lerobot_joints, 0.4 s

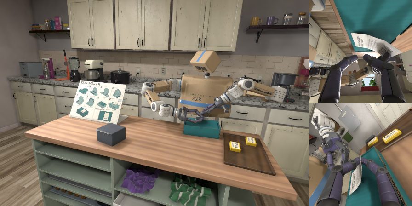R joints 94 34 -113 85 15 47 -138, 441 -17 114, -15 98 -12, 69 1 -73, 0, tips 0 -6 145, 0 5 146. L joints 99 31 -75 113 -55 13 3, 368 -8 124, 1 -74 -67, 100 2 0, 13, tips 0 15 146, 0 -14 146. Torso joints 389. Base. Camera 1452 -41 468, -93 -26 -27, -28 96 3
{"right_j1.pos": 93.7, "right_j2.pos": 34.4, "right_j3.pos": -113.2, "right_j4.pos": 84.9, "right_j5.pos": 14.7, "right_j6.pos": 47.5, "right_j7.pos": -137.6, "right_grip.pos": 0, "right_thumb_x.pos": 0.0, "right_thumb_y.pos": -5.5, "right_thumb_z.pos": 144.8, "right_index_x.pos": 0.0, "right_index_y.pos": 4.8, "right_index_z.pos": 145.7, "left_j1.pos": 98.7, "left_j2.pos": 30.7, "left_j3.pos": -75.0, "left_j4.pos": 112.7, "left_j5.pos": -55.5, "left_j6.pos": 12.8, "left_j7.pos": 2.8, "left_grip.pos": 10, "left_thumb_x.pos": 0.0, "left_thumb_y.pos": 15.1, "left_thumb_z.pos": 145.9, "left_index_x.pos": 0.0, "left_index_y.pos": -14.4, "left_index_z.pos": 146.3, "t1.pos": 388.7, "forward.pos": 0.0, "left.pos": 0.0, "turn_left.pos": 0.0}

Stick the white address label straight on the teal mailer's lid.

{"right_j1.pos": 89.9, "right_j2.pos": 34.5, "right_j3.pos": -107.5, "right_j4.pos": 83.1, "right_j5.pos": 11.7, "right_j6.pos": 49.8, "right_j7.pos": -123.2, "right_grip.pos": 0, "right_thumb_x.pos": 0.0, "right_thumb_y.pos": 17.2, "right_thumb_z.pos": 130.6, "right_index_x.pos": 0.0, "right_index_y.pos": -29.4, "right_index_z.pos": 121.4, "left_j1.pos": 98.7, "left_j2.pos": 30.7, "left_j3.pos": -75.0, "left_j4.pos": 112.7, "left_j5.pos": -55.5, "left_j6.pos": 12.8, "left_j7.pos": 2.8, "left_grip.pos": 11, "left_thumb_x.pos": 0.0, "left_thumb_y.pos": 15.4, "left_thumb_z.pos": 145.8, "left_index_x.pos": 0.0, "left_index_y.pos": -14.7, "left_index_z.pos": 146.4, "t1.pos": 388.7, "forward.pos": 0.0, "left.pos": 0.0, "turn_left.pos": 0.0}
